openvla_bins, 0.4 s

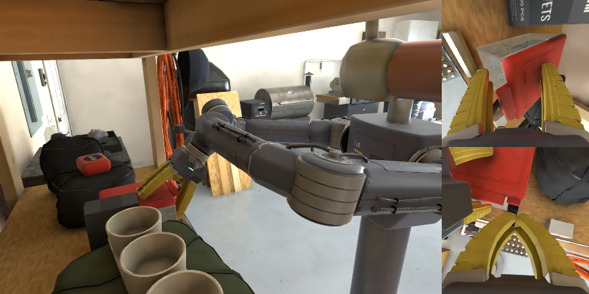R -134 101 810, -52 85 -12, -56 -23 80, 0. L -163 150 703, -60 80 1, -69 -51 -52, 93. Camera 436, -3 -95 -31

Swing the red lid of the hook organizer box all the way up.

154 104 142 123 125 135 93 128 106 124 118 122 148 214
